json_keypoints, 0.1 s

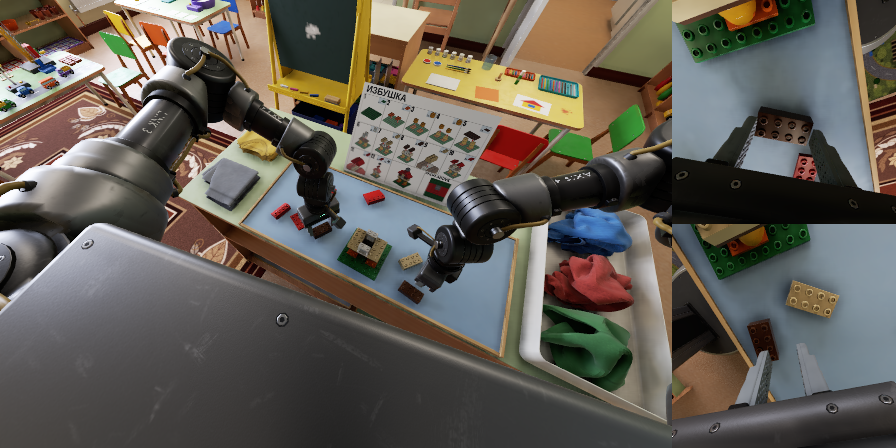R 363 -139 89, 0 0 -100, 94 -33 0, 31. L 436 181 45, 0 0 -100, -75 66 0, 63. Base. Camera 128 21 670, 47 16 -87, 33 -95 0
{"right": {"points": [362.4, -138.9, 208.6, 338.8, -130.7, 88.6, 386.5, -147.6, 88.7]}, "left": {"points": [436.7, 180.6, 164.7, 405.4, 208.2, 44.9, 467.6, 153.8, 44.6]}, "base": [0.0, 0.0, 0.000]}

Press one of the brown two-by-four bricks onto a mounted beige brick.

{"right": {"points": [362.5, -139.0, 208.5, 338.9, -130.9, 88.4, 386.6, -147.7, 88.5]}, "left": {"points": [437.3, 180.1, 162.2, 407.7, 206.0, 42.4, 466.1, 154.9, 42.0]}}
